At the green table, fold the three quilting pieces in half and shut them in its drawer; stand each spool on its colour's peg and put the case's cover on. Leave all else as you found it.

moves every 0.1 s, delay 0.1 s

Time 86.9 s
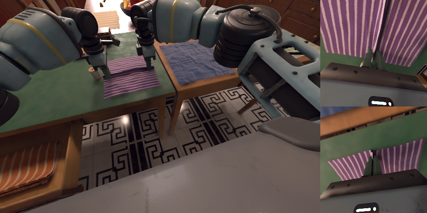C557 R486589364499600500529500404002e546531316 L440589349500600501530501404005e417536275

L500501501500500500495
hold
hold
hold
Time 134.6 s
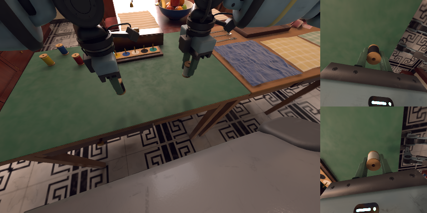C557 R527567331500600500538500407033e601517309 L468567311500600500537500407032e407506263

R507498495 L511499501
R504499497 L506499501
L503499500
hold
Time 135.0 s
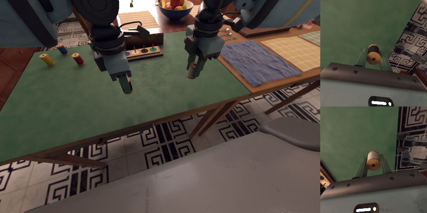C557 R530566329501600500538500408033e604517307 L474566311500600500538500408032e411506266

hold
hold
B502500499
B510498498
B523495496
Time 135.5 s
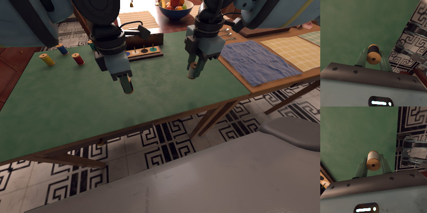C557 R531566329501600500538500408033e604517307 L474566311500600500538500408032e412506266

B535492494
B545489492
B553487491
R500500501 B559486490
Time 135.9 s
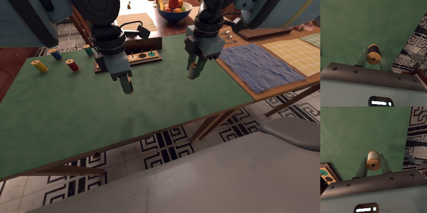C557 R531566329501600501538500408033e604517310 L474566311500600500538500408032e412506269

B562485489
B563485488
B562485488
B558486489
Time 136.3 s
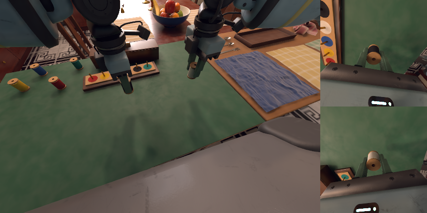C557 R530566329501600500538500408033e604517307 L474566311500600500538500408032e412506266

B551488491
B544490492
B534492494
B523495496
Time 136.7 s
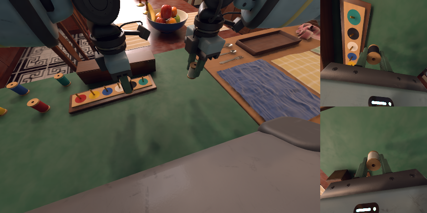C557 R530566329501600500538500408033e604517307 L474566311500600499538499408032e412506265

B511498498
hold
hold
hold
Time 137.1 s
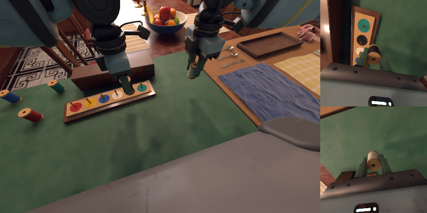C557 R530566329501600500538500408033e604517307 L474566311500600499538499408032e412506265

hold
hold
hold
hold
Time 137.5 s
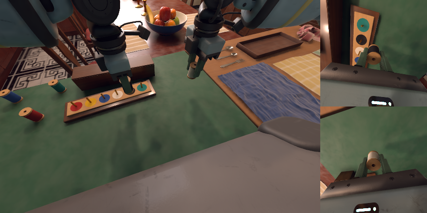C557 R530566329501600500538500408033e604517307 L474566311500600500538500408032e412506266

L500500501
L499500503
L498501505
L497501507
L496502510
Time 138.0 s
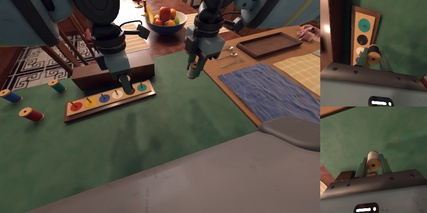C557 R530566329501600500538500408033e604517307 L474566312500600500538500408032e412507266

L495502512
L495502513
L495501514
L496502513
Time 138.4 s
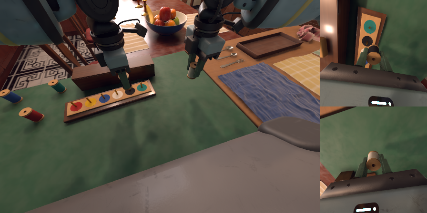C557 R530566329501600500538500408033e604517307 L471567317500600499538499408032e413508267

L496502511501500500500
L497503507
L498504504
L499504502
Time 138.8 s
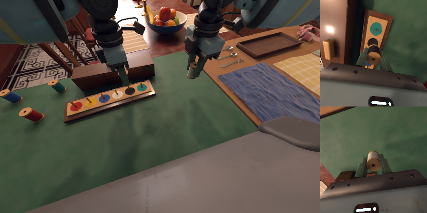C557 R530566329501600500538500408033e604517307 L470568322500600500538500408032e414510268

L500503501
hold
hold
hold
